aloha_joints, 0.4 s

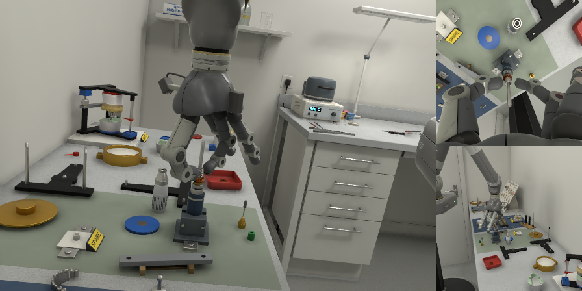R joints 17 26 16 126 -28 37 114, 479 -36 972, -2 -5 -100, -34 -94 5, 21, tips 0 -24 158, 30 124 158, 0 21 160, -30 123 158. Torso joints 851. Camera 293 502 1181, 28 -92 -26, -94 -32 13
[0.300, 0.447, 0.276, 2.197, -0.491, 0.642, 1.987, 0.14, 0.000, -0.024, 0.158, 0.030, 0.124, 0.158, 0.000, 0.021, 0.160, -0.030, 0.123, 0.158, 0.851]

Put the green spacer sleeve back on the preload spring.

[0.304, 0.433, 0.281, 2.197, -0.485, 0.656, 1.975, 0.14, 0.000, -0.024, 0.158, 0.030, 0.124, 0.156, 0.000, 0.022, 0.160, -0.030, 0.124, 0.157, 0.852]
